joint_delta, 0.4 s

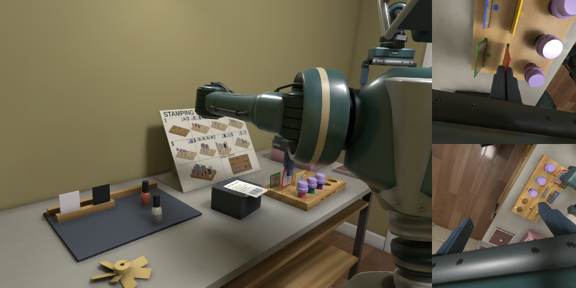R joints 133 22 -101 88 -51 98 -116, 411 -69 379, 0 0 -100, 0 100 0, 110. L joints 89 44 -94 106 -93 85 22, 445 176 95, 0 1 -100, -64 -77 -1, 1. Torso joints 362. Base. Camera -521 349 414, 97 8 -24, 9 -99 5

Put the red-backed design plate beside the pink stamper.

R500501500500500500500500 L489499496500487487502499
